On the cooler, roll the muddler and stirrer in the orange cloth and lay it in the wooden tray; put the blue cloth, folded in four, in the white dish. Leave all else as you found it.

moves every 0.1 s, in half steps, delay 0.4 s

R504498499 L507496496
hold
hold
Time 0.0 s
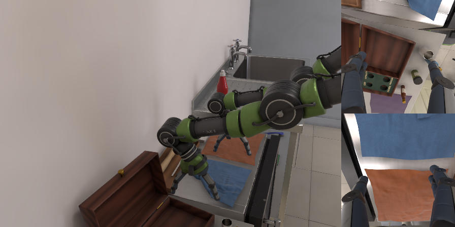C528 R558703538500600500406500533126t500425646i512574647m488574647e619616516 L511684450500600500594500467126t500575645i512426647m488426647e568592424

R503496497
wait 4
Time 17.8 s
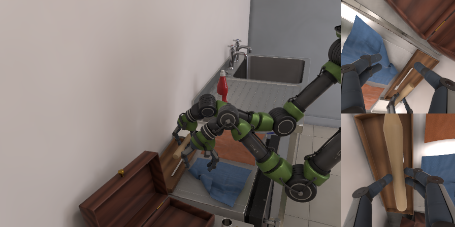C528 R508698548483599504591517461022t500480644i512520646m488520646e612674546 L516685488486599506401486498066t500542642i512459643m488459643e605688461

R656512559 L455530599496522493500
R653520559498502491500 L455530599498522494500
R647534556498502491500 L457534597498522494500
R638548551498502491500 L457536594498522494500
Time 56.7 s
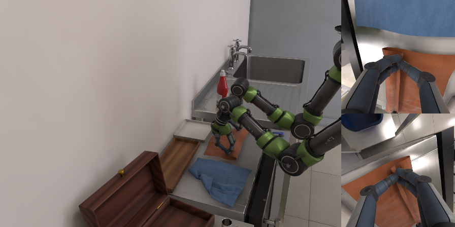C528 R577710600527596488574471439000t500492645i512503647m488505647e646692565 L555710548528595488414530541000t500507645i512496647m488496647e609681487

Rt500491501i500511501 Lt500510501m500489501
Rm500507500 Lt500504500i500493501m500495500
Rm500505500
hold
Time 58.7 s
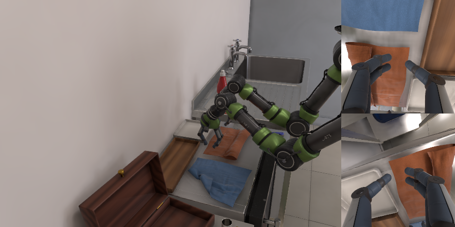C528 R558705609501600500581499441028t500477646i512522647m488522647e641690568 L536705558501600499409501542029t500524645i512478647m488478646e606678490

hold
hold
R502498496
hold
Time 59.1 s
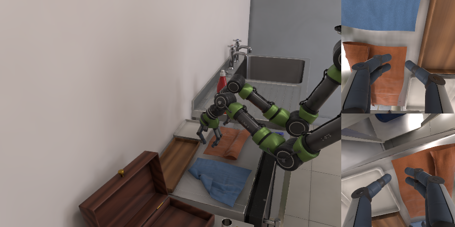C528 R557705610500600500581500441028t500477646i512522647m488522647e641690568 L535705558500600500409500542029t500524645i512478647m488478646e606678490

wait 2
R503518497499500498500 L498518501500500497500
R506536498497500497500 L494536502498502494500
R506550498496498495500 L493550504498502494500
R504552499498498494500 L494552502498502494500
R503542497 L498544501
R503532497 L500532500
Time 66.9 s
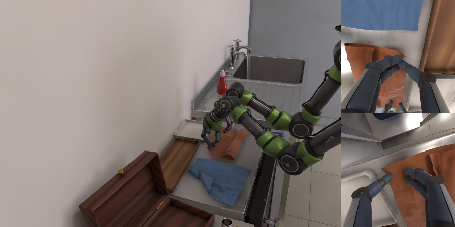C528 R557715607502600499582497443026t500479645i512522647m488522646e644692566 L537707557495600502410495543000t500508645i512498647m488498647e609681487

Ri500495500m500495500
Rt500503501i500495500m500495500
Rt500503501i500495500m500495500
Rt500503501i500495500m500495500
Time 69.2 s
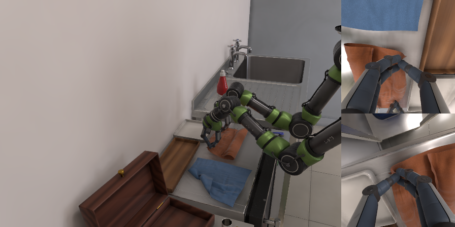C528 R557715607503600498582497443000t500495645i512504647m488503647e644691566 L537707557495600502410495543000t500508645i512498647m488498647e609681487

hold
hold
R512496498501500502500
R524482498502502506500
R536466496505502512500
R541456496506502513500
R535460494505502512500
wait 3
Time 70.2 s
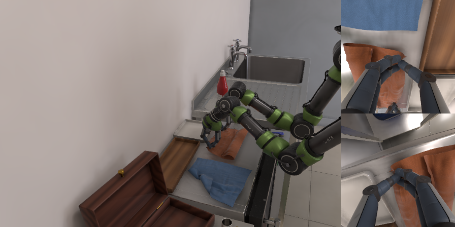C528 R560713607500600499582499442000t500496645i512502647m488502647e646693565 L537707558495600502410495543000t500508645i512498647m488498647e609681487

hold
hold
hold
hold
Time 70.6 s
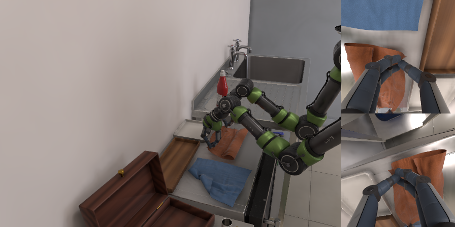C528 R564708607495600502581505442000t500496645i512502647m488502647e650694564 L537707557495600502410495543000t500508645i512498647m488498647e609681487

R510486494501500502500 L512486492501500502500
R519474489502500506500 L524470488501500504500
R533462483504500507500 L540454479504500507500
R544458478503500510500 L555446472503500510500
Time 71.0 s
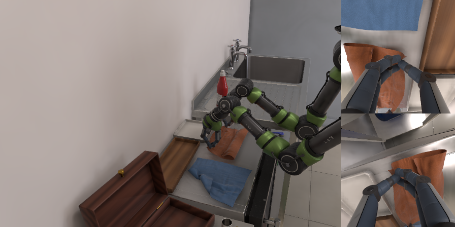C528 R564708607495600501581505442000t500496645i512502647m488502647e650694564 L537707558495600502410495543000t500508645i512498647m488498647e609681487

R556462473505500512500 L568450466505500512500
R563472470506500513500 L575462462505500512500
R565486468507500515500 L581482460506500513500
R566500467509500516500 L583502458506500516500
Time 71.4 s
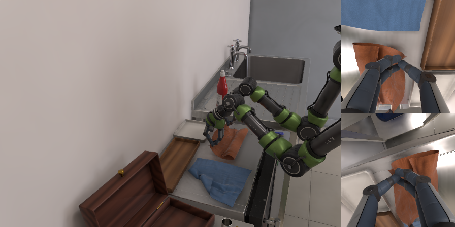C528 R567704605492600503581508442000t500496645i512502647m488502647e652695563 L540702556493600503410492543000t500508645i512498647m488498647e611682486

R564518467507500518500 L581524460507500518500
R561532469507500518500 L575540462508500519500
R553546473507500515500 L566556467507500515500
R546554477505500512500 L555566472506500513500
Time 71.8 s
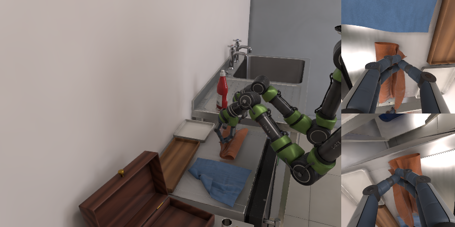C528 R576700601485599506580516442000t500496645i512502647m488502647e662697559 L552697550485599506411484543000t500508645i512498647m488498647e619688481

R534554481504500507500 L540566479
R524548488 L528560487
R513532494 L516540491
R507516496501500502500
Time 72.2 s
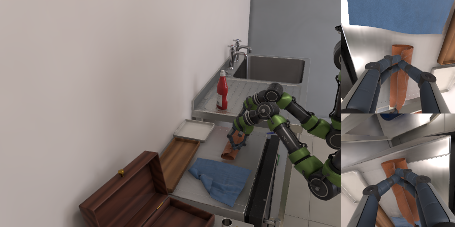C528 R586705596475596510578526443000t500496645i512502647m488502647e680698551 L564703545476596510413474542000t500508645i512498647m488498647e632694468

hold
hold
hold
hold
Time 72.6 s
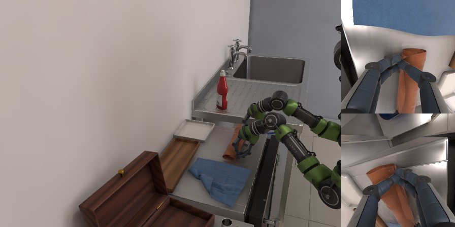C528 R589713595473596511577528443000t500496645i512502647m488502647e691696546 L569712543473596511414471541000t500508645i512498647m488498647e638697459

Rt500508496i500493496m500493496 Lt500490495i500508496m500508496
Rt500496499i500506499m500505499 Lt500496498i500501498m500501498
Rt500480501i500524501m500524501 Lt500506500i500490500m500490500
Rt500468502i500529501m500529501 Lt500512501i500488500m500484500
Rt500472502i500524501 Lt500513501i500483500m500483500
Rt500481500i500518499m500519499 Lt500508500i500489500m500489500
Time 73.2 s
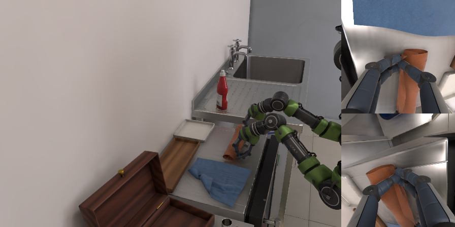C528 R590713595473596511577529443000t500496645i512502647m488502647e692696545 L569713542473596511414471541000t500508645i512498647m488498647e638697459

Ri500515499 Lt500503500m500495500
Ri500514499 Lm500499500
Ri500513500m500505500
R502502499m500504500
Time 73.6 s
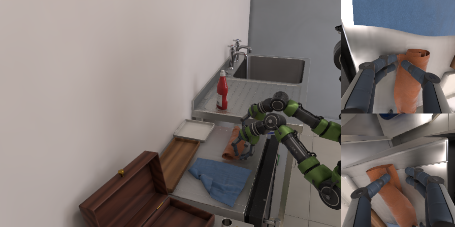C528 R590713595473596511577529443038t500470646i512525647m488526647e692696545 L569713542473596511414471541014t500517646i512487646m488485646e638697459

Ri500510501
Rm500503500
R505502496 L505498496
R512502492499500498500i500509502m500502501 L515496493497500497500
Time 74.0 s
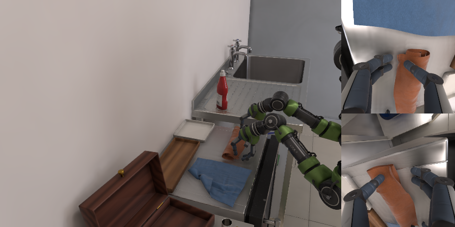C528 R589713595473596511577529443056t500462646i512535645m488536646e692696546 L569713542473596511414471541023t500520645i512481646m488481646e638697459

R521500490496500495500 L524492488496500493500
R528496487496500493500 L534482484494500487500
R532492486495500491500m500499500 L534472479494500484500
R533486483497500490500i500506501m500498500 L524456469493502482500
R530478483495500488500i500502501m500497500 L507450452493502482500
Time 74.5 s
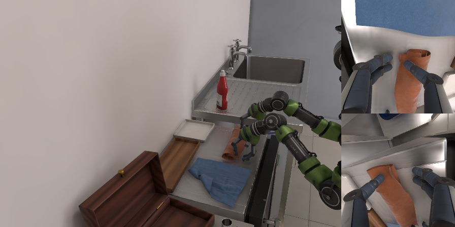C528 R590712594473596511577528443059t500462646i512538646m488539647e692696546 L570713542474596511414472542023t500520645i512481646m488481646e638697459

R518466482494498487500i500495500 L483454425493502485500
R503458482494498487500i500493500 L464466396494502487500
R483456477495494485500i500493499 L450478374494504490500
R465460472495492485500 L444484364495500491500
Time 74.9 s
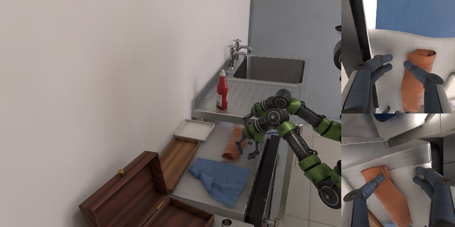C528 R595711592478597509579523443063t500462646i512545647m488539647e693696545 L574708538482598507412481543023t500520645i512481646m488481646e638697459

R447468466496490483500 L442488361498492491500
R434474459494488484500 L440494359498480491500
R421484454494486484500 L440500359498470491500
R416490451494486484500 L442506361498462491500
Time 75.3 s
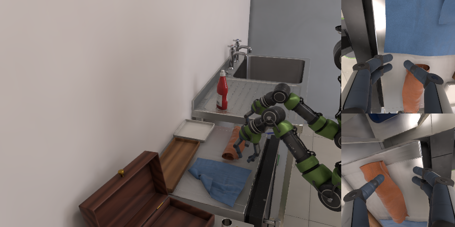C528 R596706589484599506581516443059t500462646i512539647m488537647e688697548 L570703524489599505411488544023t500520645i512481646m488481646e636697457

R417494452494486484500 L442510361497458490500
R426496456494486487500 L444510366497458490500
R434496462494488490500 L451510384498462491500
R447498469495490491500 L463508408498470494500
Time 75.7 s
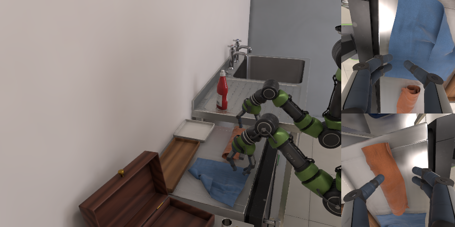C528 R584701582495600502586506449058t500462646i512537647m488537647e672698554 L559702499495600503406494535023t500520645i512481646m488481646e637697452

R468498480 L479504444497482497500
hold
R497498497 L498498491
hold
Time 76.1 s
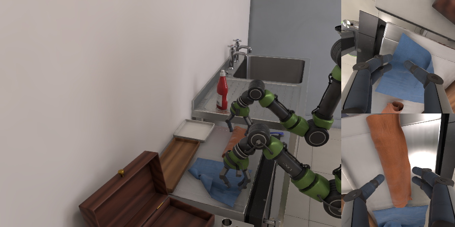C528 R572701575503600499590497456058t500462646i512537647m488537647e656696556 L550704478500600502401500513023t500520645i512481646m488481646e635697451

hold
hold
hold
L503500500
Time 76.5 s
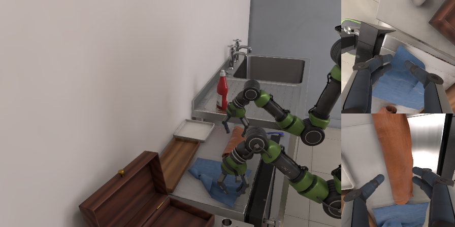C528 R569701574505600498590495457058t500462646i512537647m488537647e651695557 L548704473501600501400501507023t500520645i512481646m488481646e633697450

R501500502
L504500502
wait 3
R500512500498496494500
R498526501494494490500
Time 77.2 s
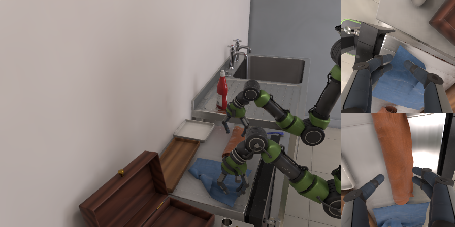C528 R569701574504600498590495457058t500462646i512537647m488537647e652695557 L548704473501600501400501507023t500520645i512481646m488481646e633697450

R496538501494492487500
R496544501494492487500
R498544501495494491500
R500540500
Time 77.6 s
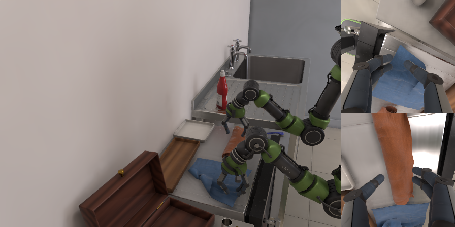C528 R569702574506600498591494458058t500462646i512537647m488537647e651695557 L548704473501600501400501507023t500520645i512481646m488481646e633697450

R500534500
R502526499
R503516500500500500500
R503508500
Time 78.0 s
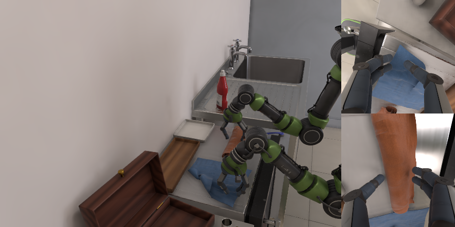C528 R568709574513599494591486462058t500462646i512537647m488537647e650694557 L548704473501600501400501507023t500520645i512481646m488481646e633697450

hold
hold
Rt500508500i500492500m500491500
Rt500512500i500488500m500488500
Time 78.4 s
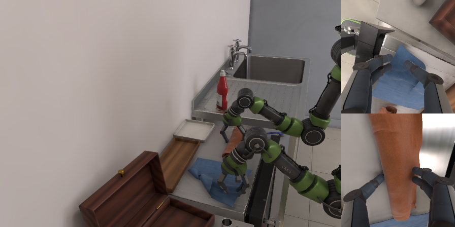C528 R568713574513599494592485462058t500462646i512537647m488537647e652695557 L548704473501600501400501507023t500520645i512481646m488481646e633697450

Rt500512500i500488500m500487500
Rt500512500i500488500m500487500
Rt500503500i500498500m500498500
Rt500508498i500494499m500493498
Rt500515495i500489497m500488496
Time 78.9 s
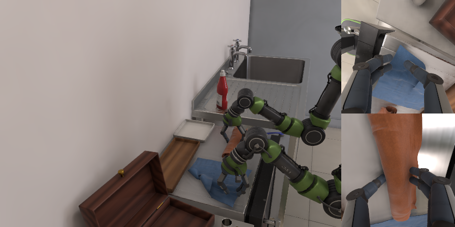C528 R568714574513599494592485462043t500470646i512530647m488529647e652695557 L548704473501600501400501507023t500520645i512481646m488481646e633697450

Rt500518493i500485495m500485495
Rt500517494i500486496
hold
hold
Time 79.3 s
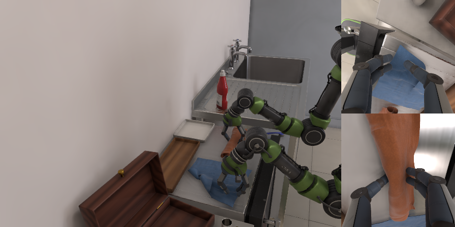C528 R568714574513599494591485462030t500476645i512524647m488523647e652695557 L548704473501600501400501507023t500520645i512481646m488481646e633697450

hold
hold
hold
hold
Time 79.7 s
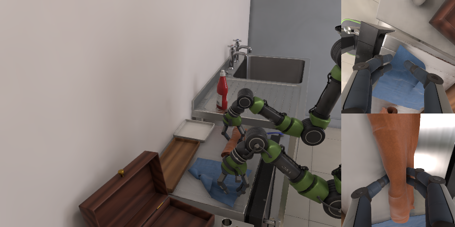C528 R568714574514599494591485462028t500478645i512523646m488522647e652695557 L548704473501600501400501507023t500520645i512481646m488481646e633697450

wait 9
R502494499
R500486500
R498472501
R497460503500502500500
R491446505
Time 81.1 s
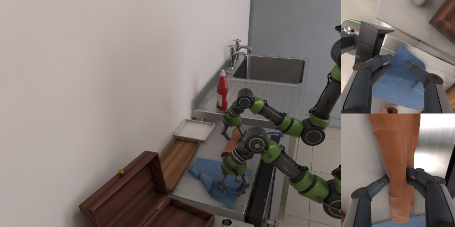C528 R568714574514599494591485462028t500478645i512523646m488522647e652695557 L548704473501600501400501507023t500520645i512481646m488481646e633697450

R484436506500504500500
R480432507500504500500
R480438507
R485454507
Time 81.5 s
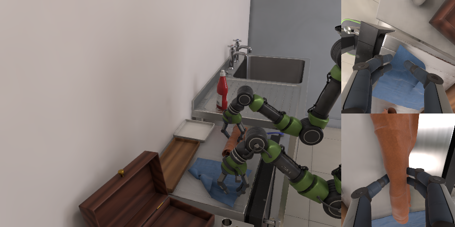C528 R567709574513599494591485462028t500478645i512523646m488522647e650695557 L548704473501600501400501507023t500520645i512481646m488481646e633697450

R493472504500502500500
hold
hold
hold
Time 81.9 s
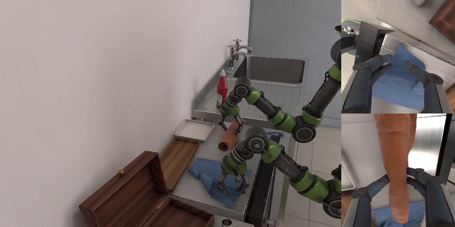C528 R564699575514599494591485460028t500478645i512523646m488522647e643692559 L548704473501600501400501507023t500520645i512481646m488481646e633697450

hold
hold
hold
hold
